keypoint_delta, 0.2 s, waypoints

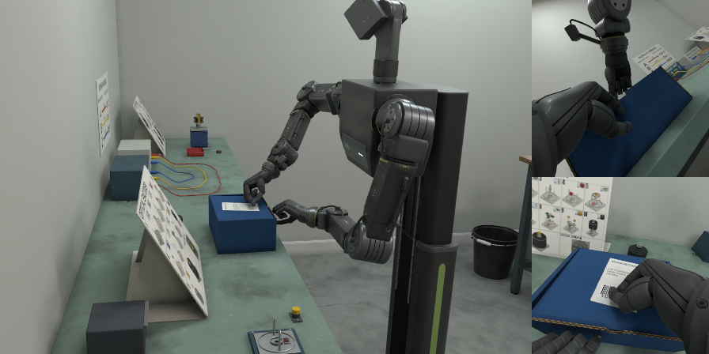R -31 545 1657, -2 85 -53, -100 1 4, 0, tips 24 38 98, 15 37 103, 5 37 57, -8 35 50, -18 34 46. L 41 586 1645, -76 58 28, 54 81 -21, 7, tips 13 -25 104, 13 -53 105, 6 -37 62, -8 -34 56, -18 -33 50. Base. Camera 655, 1 26 96, 100 -2 0

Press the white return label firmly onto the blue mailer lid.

R497475506527500498473500501t496469503i493534504m500500505r500498503l500499503 L512485498512517495489482504t500517500i500483500m500500500r500500500l500500500 B500500500
